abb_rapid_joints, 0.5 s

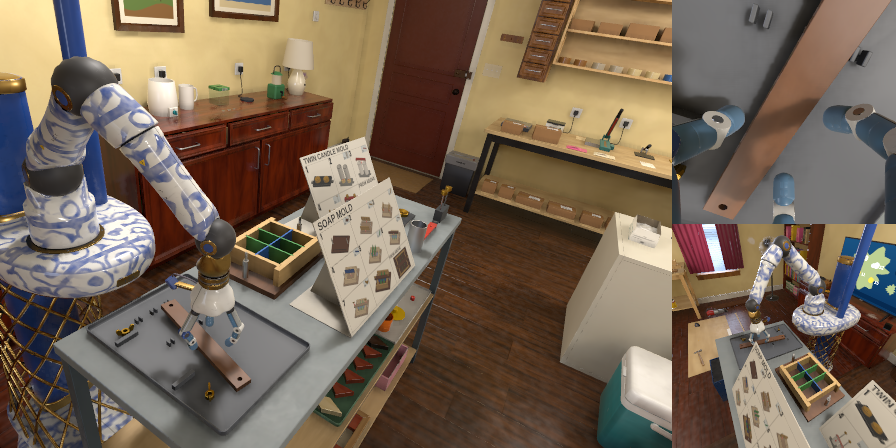R joints 12 41 23 107 -23 40 -55, 495 43 887, -6 -1 -100, 18 98 -2, 66, tips 0 -41 147, 35 20 146, -36 20 147. Torso joints 583. Base. Camera 998 -430 1549, -40 79 -47, 85 51 13
MoveAbsJ [12.0,40.9,22.6,106.9,-22.8,40.3,-55.4], vmax, fine, tool0;
g_MoveTo 65.8;
Set_thumb [0.0,-41.0,146.6];
Set_index [35.0,20.4,146.3];
Set_middle [-35.7,20.4,146.7];
Set_torso [583.4];
Set_base [0.0,0.0,0.0];

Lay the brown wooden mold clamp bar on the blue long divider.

MoveAbsJ [11.4,42.3,21.8,107.1,-23.6,38.6,-54.7], vmax, fine, tool0;
g_MoveTo 65.7;
Set_thumb [0.0,-40.4,146.5];
Set_index [34.9,20.3,146.2];
Set_middle [-35.2,20.2,146.6];
Set_base [0.2,-0.1,0.0];
